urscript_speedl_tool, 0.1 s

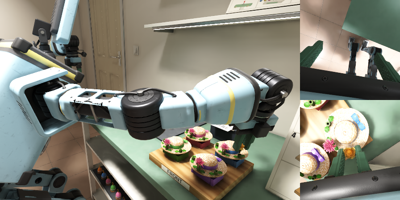R 280 301 477, -4 97 26, 98 -1 21, 23. L -453 202 1071, 0 100 0, 73 0 -69, 110. Base. Camera 407, 0 31 95, 100 0 0

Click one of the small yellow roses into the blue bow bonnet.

speedl(in_tool([-0.009, 0.001, 0.032, 0.00, 0.00, 0.00]), a=5) # right
rq_move(255) # right
speedl(in_tool([0.000, 0.000, 0.000, 0.00, 0.00, 0.00]), a=5) # left
rq_move(0) # left
set_base([0.000, 0.000, 0.00])
